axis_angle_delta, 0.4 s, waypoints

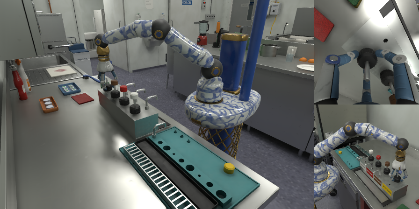R 424 -455 1033, 1 0 -100, -15 99 0, 47, tips 0 -30 147, 28 16 147, -28 16 147. Base. Camera 993 511 1429, -64 -63 -43, -70 72 -1

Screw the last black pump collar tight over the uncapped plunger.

position: 0.0 0.0 0.0; rotation: 0.11 0.24 -0.96 0.1; gripper: 2.8; thumb: 0.0 1.7 -0.7; index: -2.2 -1.2 -1.0; middle: 2.2 -1.3 -1.1
base: 0.0 0.0 0.0
